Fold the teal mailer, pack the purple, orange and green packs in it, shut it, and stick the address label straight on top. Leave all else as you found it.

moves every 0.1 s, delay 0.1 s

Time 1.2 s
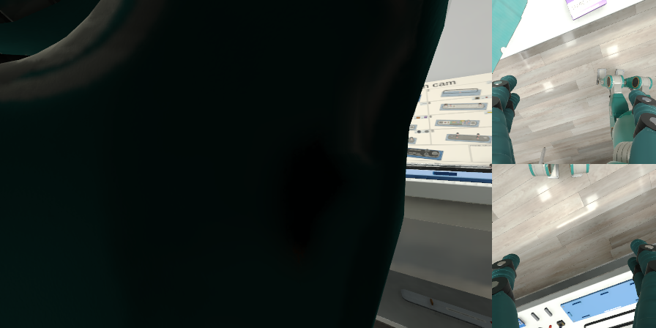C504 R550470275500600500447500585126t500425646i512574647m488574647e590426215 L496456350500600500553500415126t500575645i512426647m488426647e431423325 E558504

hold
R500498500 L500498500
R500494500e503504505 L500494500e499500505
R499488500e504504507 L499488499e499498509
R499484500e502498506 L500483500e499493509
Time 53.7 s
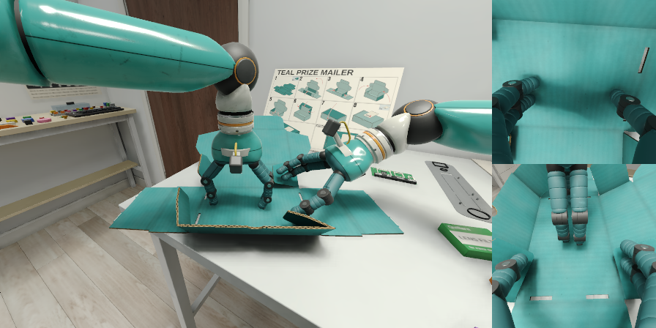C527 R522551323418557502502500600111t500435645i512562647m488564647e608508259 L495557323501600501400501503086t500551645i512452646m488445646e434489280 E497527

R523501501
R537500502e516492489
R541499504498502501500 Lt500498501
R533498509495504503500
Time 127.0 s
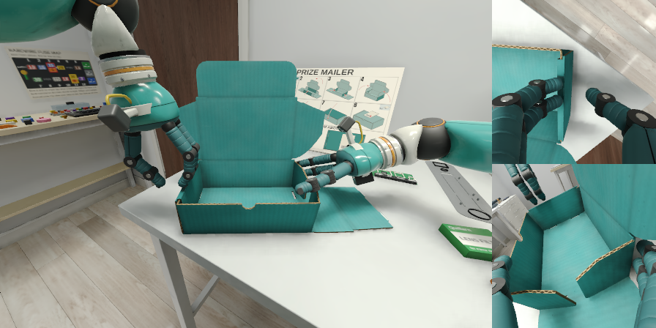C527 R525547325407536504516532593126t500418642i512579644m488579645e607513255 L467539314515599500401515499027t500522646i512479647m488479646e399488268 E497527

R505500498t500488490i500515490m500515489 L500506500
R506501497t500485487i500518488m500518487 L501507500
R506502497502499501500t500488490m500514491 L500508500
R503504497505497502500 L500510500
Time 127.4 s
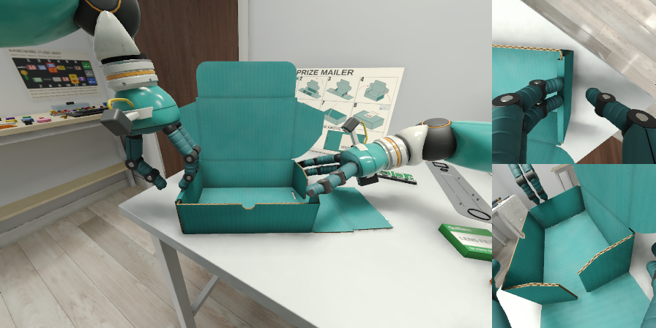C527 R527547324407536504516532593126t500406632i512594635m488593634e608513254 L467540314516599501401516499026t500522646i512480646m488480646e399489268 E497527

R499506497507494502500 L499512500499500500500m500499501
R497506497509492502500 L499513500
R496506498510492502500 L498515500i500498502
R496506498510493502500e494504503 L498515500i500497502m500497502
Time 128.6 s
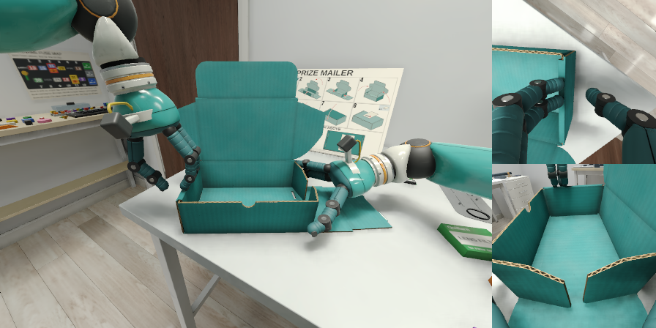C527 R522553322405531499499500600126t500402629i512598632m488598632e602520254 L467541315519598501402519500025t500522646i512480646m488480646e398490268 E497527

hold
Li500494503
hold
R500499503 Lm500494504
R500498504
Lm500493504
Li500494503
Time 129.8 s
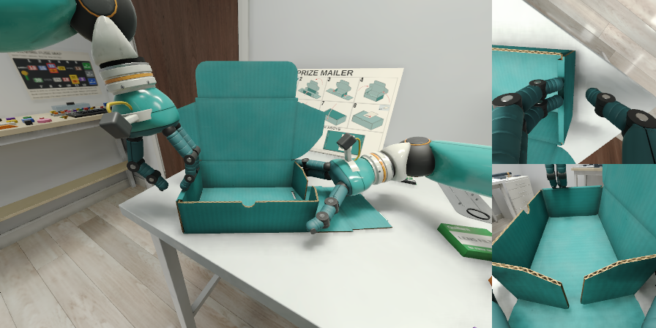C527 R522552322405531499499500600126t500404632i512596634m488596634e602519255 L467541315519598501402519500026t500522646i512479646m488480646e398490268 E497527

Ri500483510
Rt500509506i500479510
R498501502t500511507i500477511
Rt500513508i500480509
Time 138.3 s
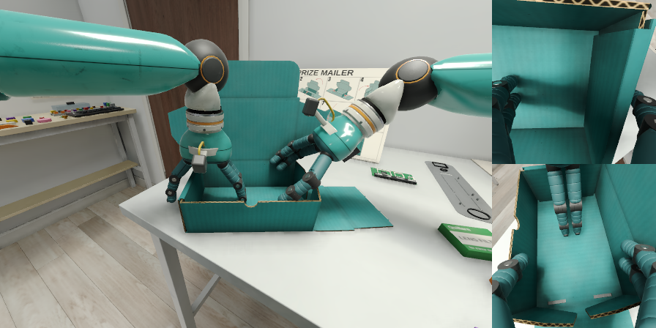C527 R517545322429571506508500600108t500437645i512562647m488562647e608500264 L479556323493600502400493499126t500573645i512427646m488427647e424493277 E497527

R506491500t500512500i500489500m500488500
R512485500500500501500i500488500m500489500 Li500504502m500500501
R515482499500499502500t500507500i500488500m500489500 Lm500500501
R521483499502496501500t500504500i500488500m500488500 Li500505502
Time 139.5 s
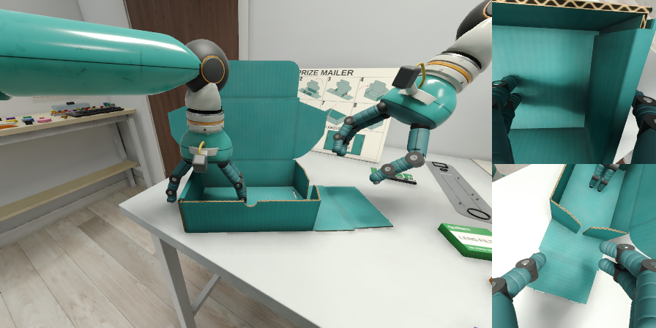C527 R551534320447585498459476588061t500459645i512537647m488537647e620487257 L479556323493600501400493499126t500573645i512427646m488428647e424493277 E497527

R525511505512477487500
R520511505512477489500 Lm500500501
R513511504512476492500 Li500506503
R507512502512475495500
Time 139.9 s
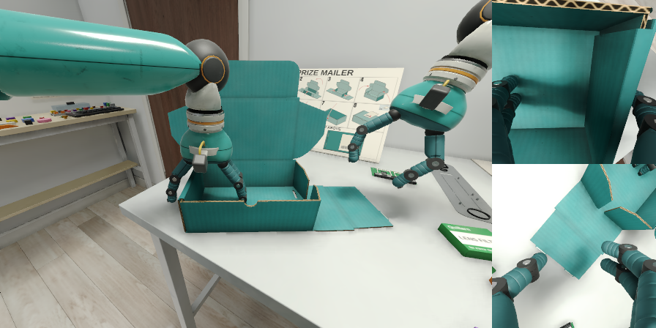C527 R561539321463593499428472563064t500459645i512540646m488540646e620485258 L479556323493600501400493499126t500573645i512428646m488428647e424493278 E497527

R502512502511474498500
R499512502510473500500
R497513502509473500500e497503502
R497515501508476499500 Li500506502m500500499
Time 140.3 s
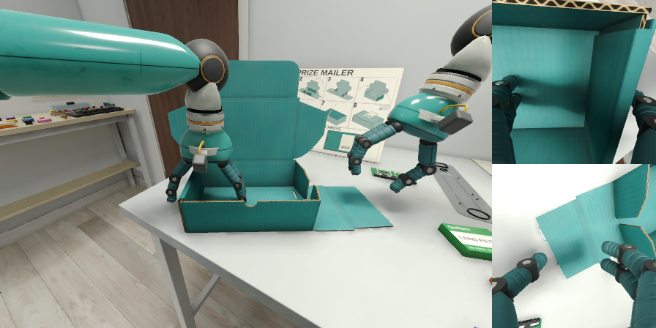C527 R562543321465594500409467525064t500459645i512540646m488540646e620487258 L479556323493600501400493499126t500573645i512428647m488428647e424493278 E497527

R498517502507481498500
R498521501504488497500
R498521501502495497500
R498519501501499497500
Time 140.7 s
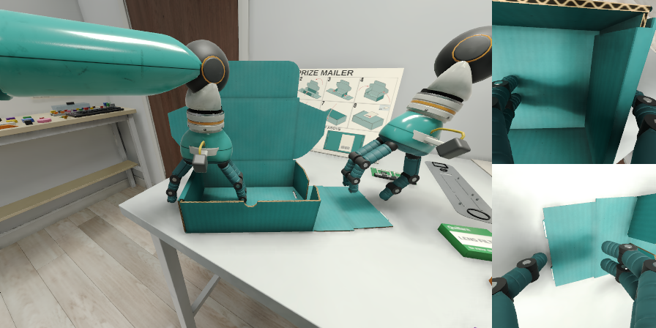C527 R561551321469595499405469499064t500459645i512540646m488540646e618490259 L479557323493600501400493499126t500573645i512428647m488428646e424493277 E497527

R499515501 Li500507502
R499510502
hold
R499505501
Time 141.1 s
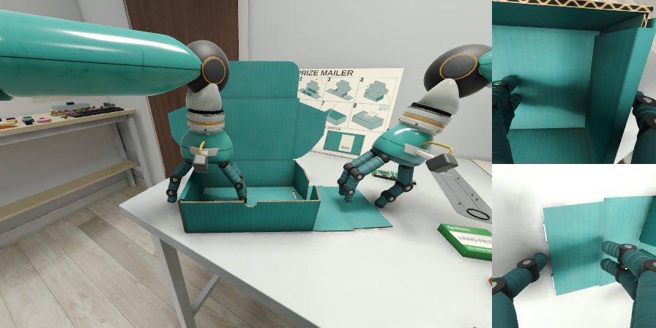C527 R560555321471596500404471499063t500460645i512540646m488540646e617492259 L479557323493600501400493499126t500573645i512428646m488428646e424493278 E497527

R496505501
R493505501
R490505501t500499501 Lm500500501
R489504501
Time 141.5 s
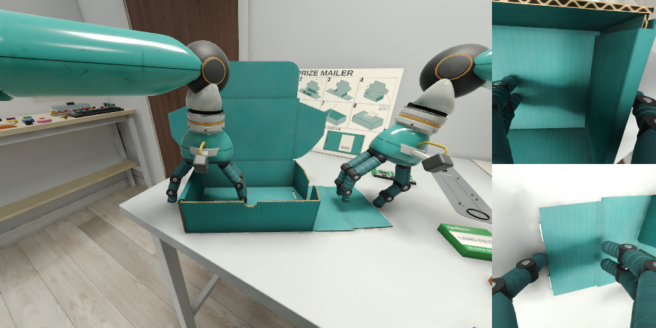C527 R559555321472596500404472499064t500459645i512540646m488540646e616492260 L479557323493600501400493499126t500573645i512428646m488428646e424493278 E497527

R491505500
R493505500t500501501
Li500507503
Rt500504500
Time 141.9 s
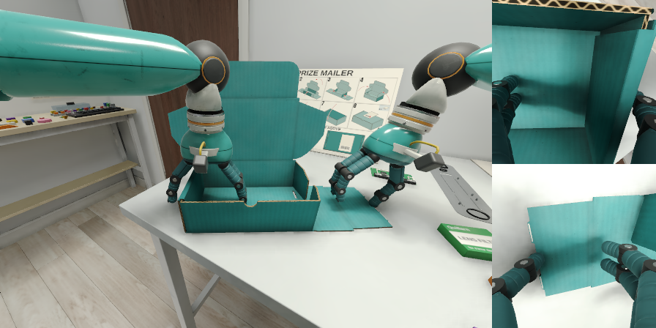C527 R556555322473596501404473499068t500455646i512540646m488540646e615493261 L479557323493600501400493499126t500573645i512428646m488428647e424493278 E497527

Rt500505500
R498504500499500504500t500506500
R499501500499500507500
R500498500499500509500t500506500
R500495500499500511500
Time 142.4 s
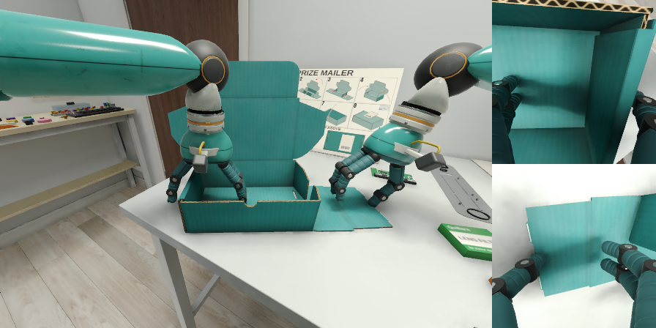C527 R556555321469595500405469499066t500457645i512540646m488540646e615493260 L479557323493600501400493499126t500573645i512428647m488428647e424493277 E497527

R500492501499500511500
R499490501499500511500t500507500 Lm500499500
R498489501499500511500t500508500
R497489500499500511500t500509500
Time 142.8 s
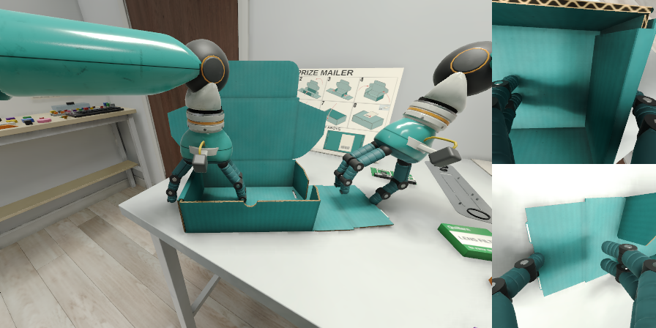C527 R557551321455589500411455499067t500455646i512540646m488540646e618493256 L479556323493600501400493499126t500573645i512428647m488429647e424493277 E497527

R495489500499500510500t500510500
R493489501499500509500t500511499
R490489501499500507500t500513499
R487488500499500506500 Lm500498499
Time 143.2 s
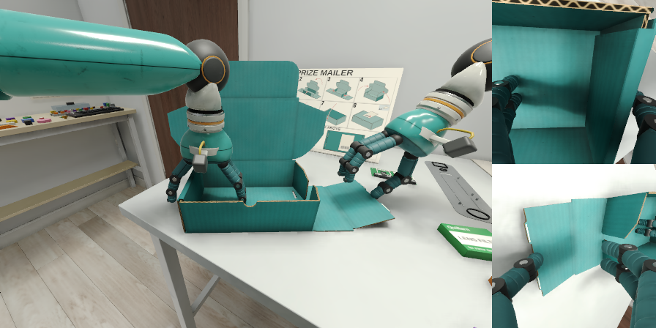C527 R556545321446584500416446499069t500454646i512540646m488540646e620493255 L479556323493600501400493499126t500573645i512428647m488429647e424493277 E497527

R484488500499500505500t500515499
R482491500t500516499 Li500506502
R486494500
R495497500t500515499
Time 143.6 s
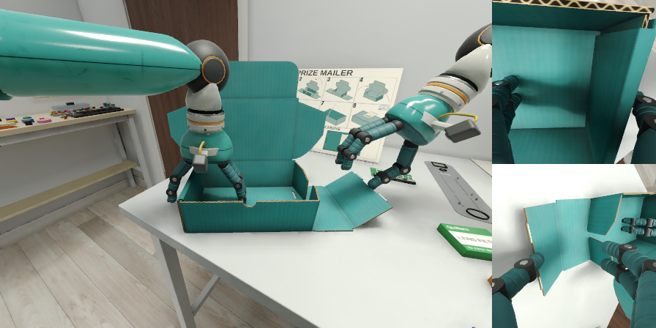C527 R553540321444583500417444499066t500457645i512540646m488540646e619492256 L479557323493600501400493499126t500573645i512429647m488428647e424493278 E497527

R507500501
R518502501500500502500t500504500
R524508502t500493501
R522520501t500490501e505503493 Li500507503
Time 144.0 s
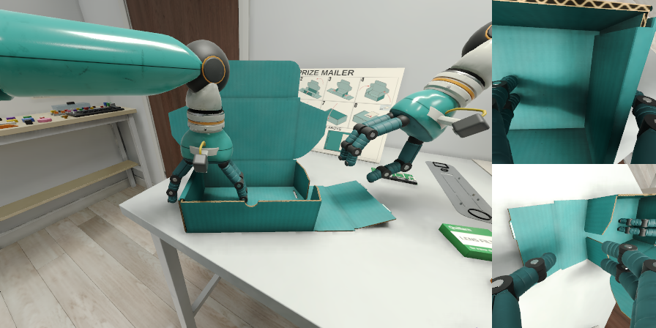C527 R557539321443582500418443499053t500470645i512540646m488540646e622492253 L479557323493600501400493499126t500573645i512427646m488427646e424493277 E497527

R517525502499500501500t500490500 Lm500501500
R512521502499500501500t500494500
R506512501 Lm500501501
R503505501 Lm500501501
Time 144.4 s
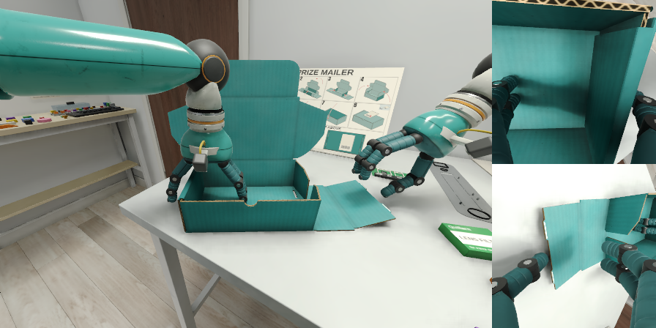C527 R563546321442581499419441499063t500460645i512540646m488540646e622494252 L479556323493600500400493499126t500573645i512428646m488427646e424493278 E497527

Li500507503
hold
R500502501
Li500507504m500502501
hold
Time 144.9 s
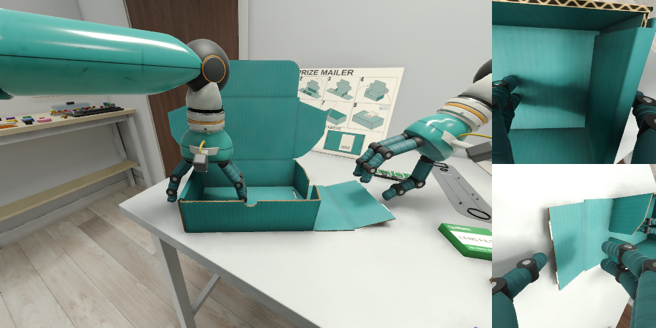C527 R564547321442581499419442499064t500459645i512540646m488540646e622494252 L479556323493600501400493499126t500573645i512428646m488427646e424493278 E497527

R500503501
R499505500
Li500507502
hold
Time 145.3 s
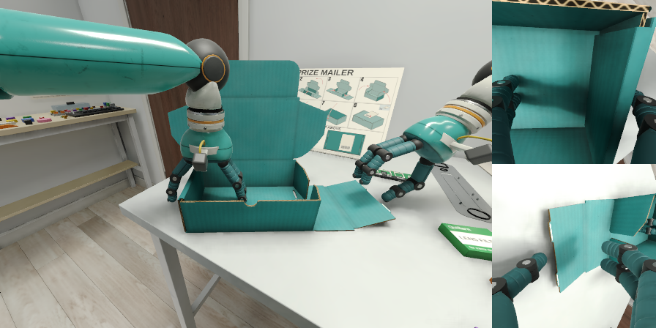C527 R564548321442581499419442499064t500459645i512540646m488540646e622495252 L479556323493600500400493499126t500573645i512428648m488428647e424493278 E497527

hold
R497507503500500503500
R492513503500500505500 Li500507501
R483512502500500505500
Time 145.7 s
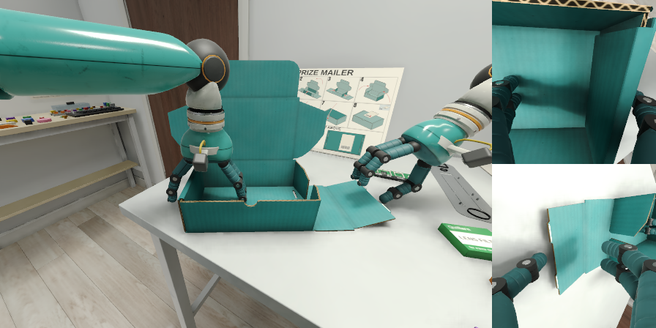C527 R562550321439579499421439499064t500459645i512540646m488540646e622496252 L479556323493600501400493499126t500573645i512428647m488428647e424493278 E497527

R476505501500500504500
R472500500 Lm500501500
R471497501
R472491501
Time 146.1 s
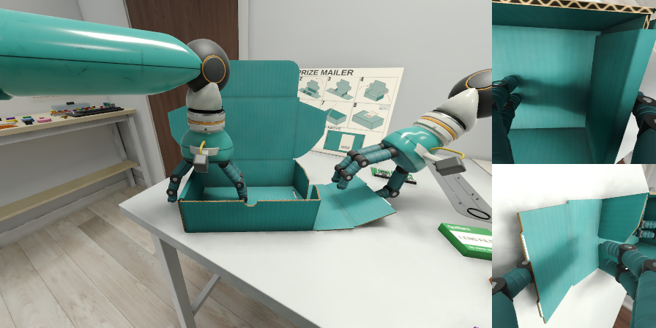C527 R552551321436577499423436499064t500459645i512540646m488540646e619500253 L480556323493600501400493499126t500573645i512428646m488428646e424493278 E497527

R474485501 Li500506503
R476480501500500502500e495492509
R477477501499500504500t500502500 Lm500501501
R477476501499500505500
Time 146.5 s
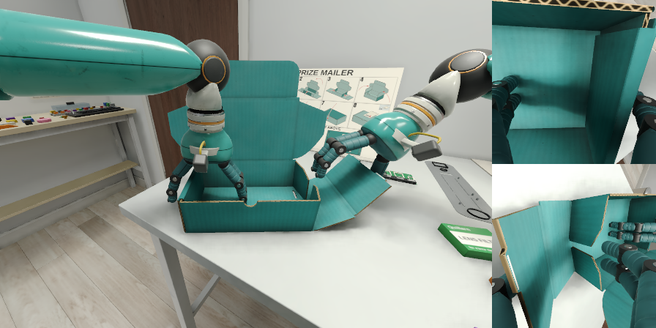C527 R541544321435576500424435499067t500456645i512540646m488540646e616499257 L479557323493600501400493499126t500573645i512428646m488428646e424493277 E497527

R476479500499499507500t500505500
R476482500500499508500 Li500507503
R477486501500500508500
R481490501500500507500t500504500 Lm500502501
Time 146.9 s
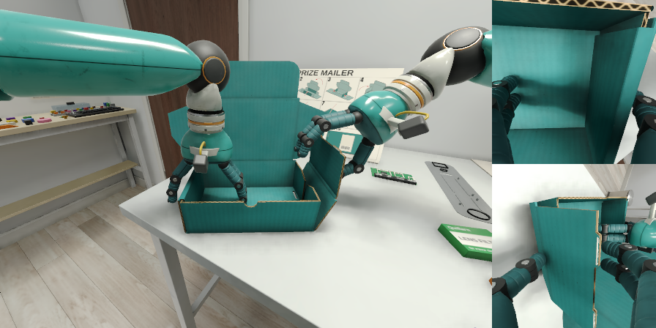C527 R531535321428569499431428498065t500458645i512540646m488540646e614498259 L479557323493600501400493499126t500573645i512428646m488428646e424493277 E497527

R487494501499500506500
R499497501499500503500
R513498502500500500500 Li500507503
R530496503500500498500
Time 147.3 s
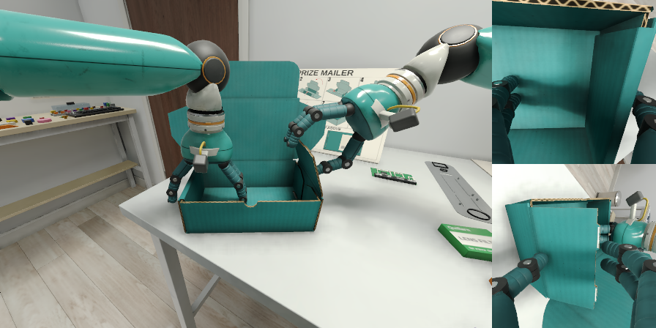C527 R527532320424565498435424499063t500460645i512540646m488540646e612500260 L479557323493600501400493499126t500573645i512428646m488428646e424493277 E497527

R542496503
R549499501500500501500e520491483
R551503499500500503500t500499500
R550506499499500505500t500498500 Li500507503
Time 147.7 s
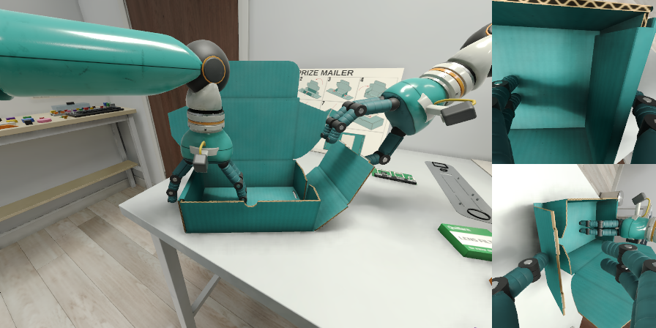C527 R545530320424565499435424498062t500461645i512540646m488540646e619496255 L479556323493600501400493499126t500573645i512428647m488428647e424493277 E497527

R546508498499500505500 Lm500503501
R535507499499500504500
R522505500500500503500
R510503501
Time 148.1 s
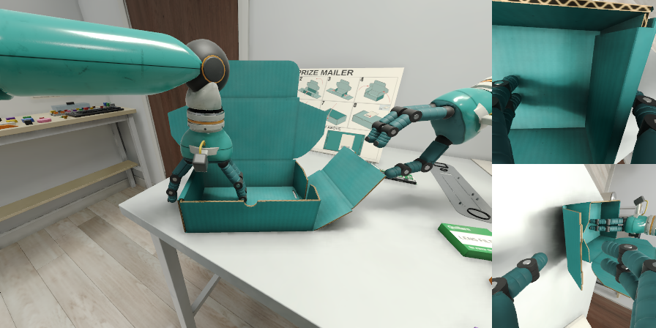C527 R562532319419559499441419499063t500459645i512540646m488540646e624497248 L479556323493600501400493499126t500573645i512428647m488428647e424493278 E497527

hold
hold
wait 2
R500508497499500502500t500505500i500495500m500495500
R500516493499500504500
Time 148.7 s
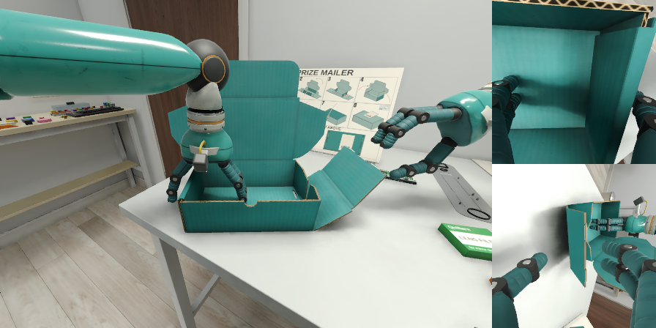C527 R564532319419559499441419498063t500459645i512540646m488540646e624497247 L479556323493600501400493499126t500573645i512428647m488428647e424493278 E497527

R500526494499500505500t500505500i500495500m500495500
R498532497500500504500t500505500i500495500m500495500e496515496
R489525499500500500500t500501500i500499500m500499500
R480511500500500497500t500508498i500494499m500494499
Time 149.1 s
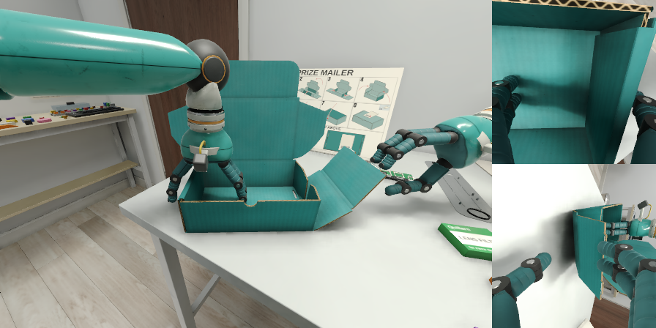C527 R563541316416554498446416499053t500465645i512535646m488534646e623503244 L479556323493600501400493499126t500573645i512428647m488428647e424493278 E497527

R473499501500500495500t500502500i500497500m500497500 Li500506502m500502501
R470494501500501493500t500507499i500495500m500495500
R470489501500500491500t500498501i500500501m500500501
R471485501500500490500
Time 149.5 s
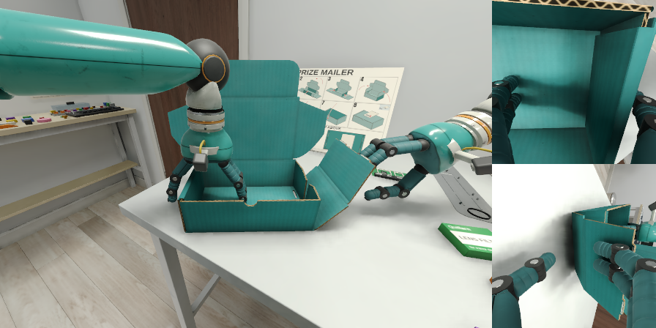C527 R553543316420560499440420499043t500470645i512530646m488530646e622503246 L479556323493600501400493499126t500573645i512428647m488428647e424493278 E497527

R471485501500500490500
R470488501500500489500t500499500i500501500m500501500
R471493500500500487500
R472498500500500485500m500501500e485484525
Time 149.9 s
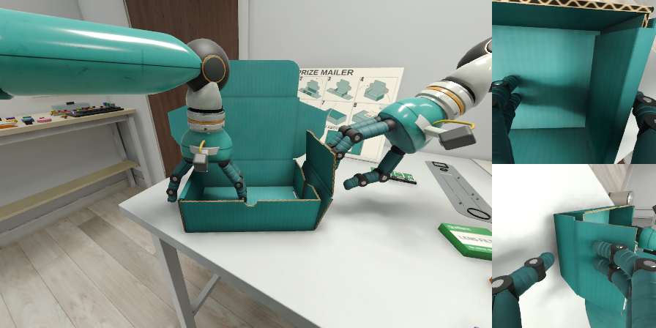C527 R540537316430572499428430499045t500468645i512530647m488530647e620497253 L479556323493600501400493499126t500573645i512428647m488428647e424493278 E497527

R474505501500500484500
R477510501500500485500i500501500
R480513501500500489500i500502500m500502500
R483515501500499491500
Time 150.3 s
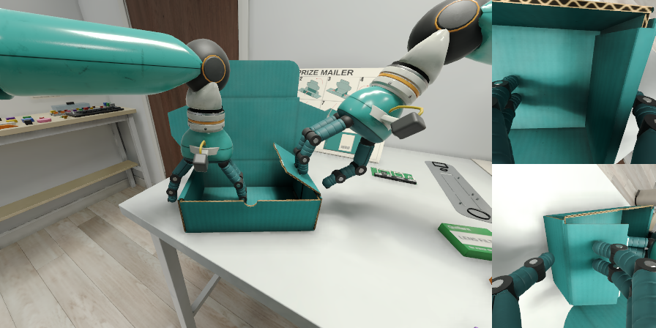C527 R530538316448586499414448499045t500468645i512530646m488530646e612492264 L479556323493600501400493499126t500573645i512428647m488428647e424493278 E497527

R487515501500500491500
R491513501500500490500
R493512501500500489500
R494510501500500489500t500504500i500498500m500499500 Li500505502
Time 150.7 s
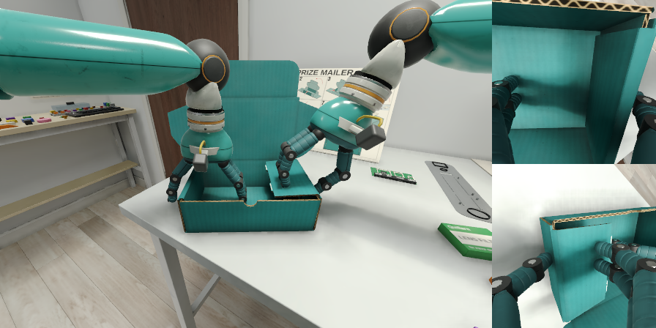C527 R524544316461592500408461499049t500466645i512532646m488531646e605492270 L479556323493600501400493499126t500573645i512428647m488428647e424493278 E497527

R496507501t500508499i500496500m500496500
hold
Ri500497500
hold
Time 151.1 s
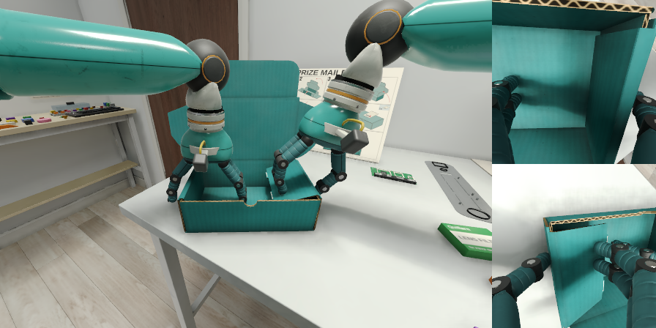C527 R524546316471596500404471499048t500465645i512531646m488530646e601491273 L479556323493600501400493499126t500573645i512428647m488428647e424493278 E497527

Rt500507499
hold
R499504501
R500507501500499500500
R502510501500499498500
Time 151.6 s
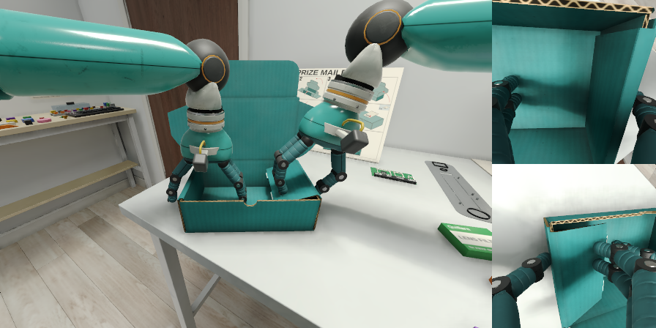C527 R524546316471596500404471499047t500466645i512530647m488530646e601491273 L479556323493600501400493499126t500573645i512428647m488428647e424493278 E497527

R502513501499500497500
R502514501499500496500 Li500505502
R502515501500500496500t500505500i500496499m500496499 Lm500502500
R503514501500500496500i500496499m500496499
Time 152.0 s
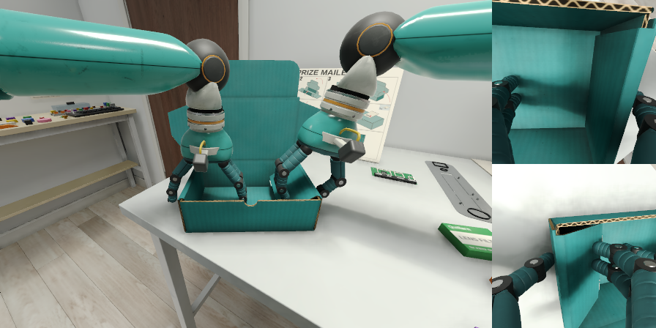C527 R525550316476597500403476498042t500470645i512529646m488529646e600492274 L479556323493600501400493499126t500573645i512428647m488428647e424493278 E497527

R503512500499500496500t500504500 Li500505502
R502510501499500497500t500505500i500496500m500496500 Lm500502501
R502507501t500505499i500495500m500495500
R502504501500500502500t500506499i500495500m500494500
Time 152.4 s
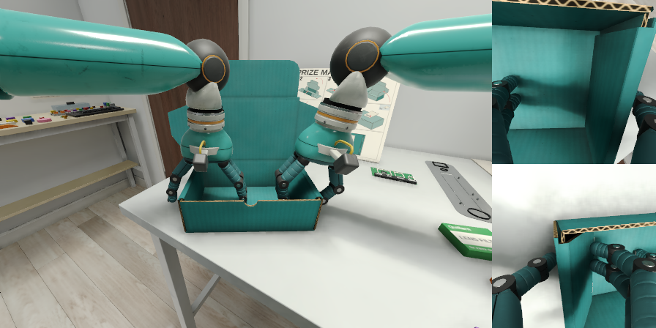C527 R526554315482598500402482499035t500473645i512526646m488525645e598493274 L479556323493600501400493499126t500573645i512428646m488428646e424493278 E497527

R502501501500500504500t500507498i500494499m500494499 Li500505503
R503500501500500505500t500508499i500494499m500493499
R503500502500500504500t500509498i500493498m500493498
R502500502499500503500t500509498i500493498m500493498
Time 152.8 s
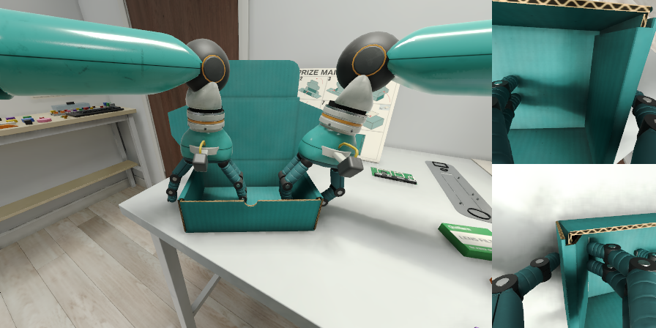C527 R527554315477597500403477499028t500477644i512522646m488521646e600494272 L479556323493600501400493499126t500573645i512428647m488428646e424493278 E497527

R501500502499500503500t500510497i500492498m500492498 Lm500502501
Rt500511497m500492498
R500500501t500512496i500493498m500493498
Rt500513496i500493498m500492498 Li500506502
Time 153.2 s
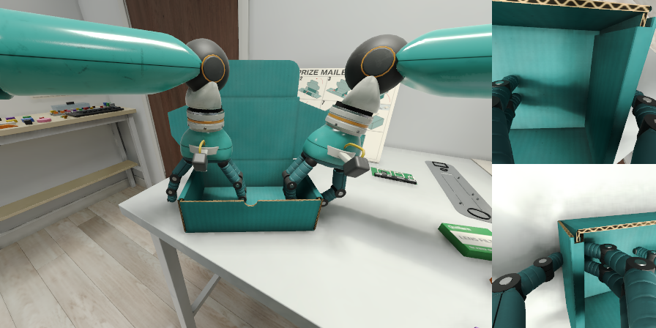C527 R528554315474597499403474499020t500480644i512517645m488517645e602494271 L479556323493600500400493499126t500573645i512428647m488428647e424493278 E497527

R500500501500500500500t500514495i500492498m500491497
Ri500491498m500490497
Rt500516494i500490497
Ri500489497m500489497 Li500505502
Rt500518493i500489496m500488496 Li500505501
Rt500519493i500488496m500487496
R500500501500500502500t500520492i500487495m500486495
R500499501500500504500
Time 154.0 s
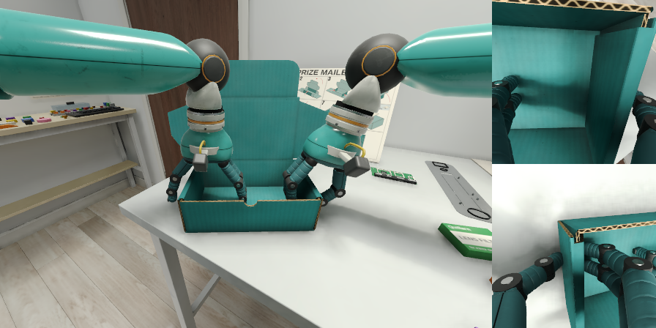C527 R528554315474597500403474499019t500480645i512517646m488516646e602494271 L479556323493600501400493499126t500573645i512428646m488428647e424493278 E497527

R501498501500500504500t500521491i500486495m500485494 Lm500501501
R501498502500500505500t500522490
R500497502499500505500t500523490i500484494m500483493 Li500505502
R500497501499500505500t500524489
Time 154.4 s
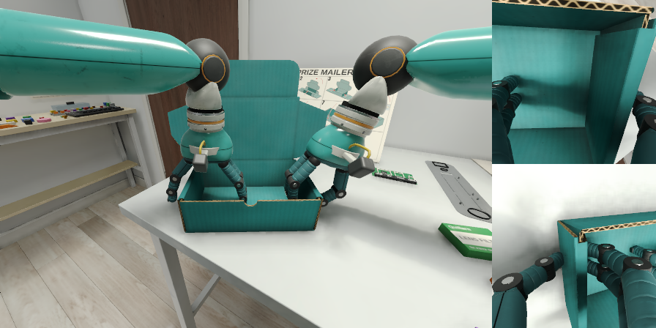C527 R528554315469595500405469499018t500481645i512516646m488516646e604495269 L479556323493600501400493499126t500573645i512428646m488428647e424493277 E497527

R500496501500500505500t500525489i500484494m500484493
R499496501500500504500t500526488i500485494m500485493
Rt500527487i500486494m500485493
Rt500527486i500487494m500487494
